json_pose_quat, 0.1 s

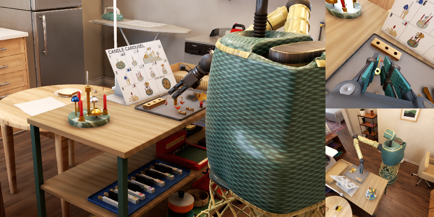R 672 -170 91, 59 40 -70, 56 -83 0, 15. Base. Camera -852 1112 708, 74 -59 -33, -62 -79 2
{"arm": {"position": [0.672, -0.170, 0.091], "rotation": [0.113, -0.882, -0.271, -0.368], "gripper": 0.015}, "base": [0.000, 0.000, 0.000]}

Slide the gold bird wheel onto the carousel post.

{"arm": {"position": [0.679, -0.143, 0.117], "rotation": [0.112, -0.883, -0.271, -0.367], "gripper": 0.000}}
